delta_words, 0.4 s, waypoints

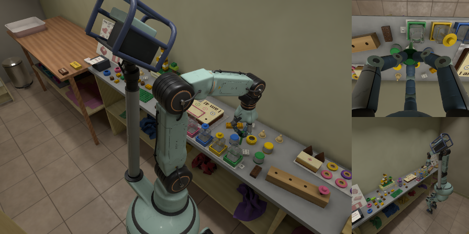R 263 777 745, 0 100 0, -25 1 97, 14, tips 0 -15 146, 12 6 145, -14 9 146. Base. Camera 1001, -3 67 74, 100 5 0

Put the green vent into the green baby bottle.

R left 18 down 11 away 13 tipaway 0 close 14t500508497i491495495m511493495 B500500500
